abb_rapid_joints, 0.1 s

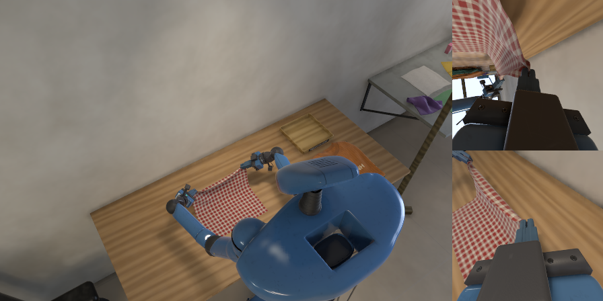R joints 12 28 65 54 -73 -77, 697 -171 958, 48 69 -55, 84 -54 4, 2. L joints 11 30 62 55 -74 83, 701 160 958, 44 -72 -54, 90 33 29, 2. Torso joints 737. Base. Camera -433 598 2741, 55 -32 -77, -54 -84 -3
T_ROB_R: MoveAbsJ [12.0,28.0,65.4,54.0,-73.3,-77.4], vmax, fine, tool0;
T_ROB_R: g_MoveTo 1.9;
T_ROB_L: MoveAbsJ [11.2,30.2,61.6,54.9,-74.3,82.6], vmax, fine, tool0;
T_ROB_L: g_MoveTo 1.9;
Set_torso [737.2];
Set_base [0.0,0.0,0.0];

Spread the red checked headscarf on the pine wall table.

T_ROB_R: MoveAbsJ [12.2,26.5,68.2,53.6,-74.4,-78.9], vmax, fine, tool0;
T_ROB_R: g_MoveTo 4.4;
T_ROB_L: MoveAbsJ [11.4,28.5,64.8,54.6,-75.3,81.9], vmax, fine, tool0;
T_ROB_L: g_MoveTo 5.3;
Set_base [-0.1,0.0,0.0];
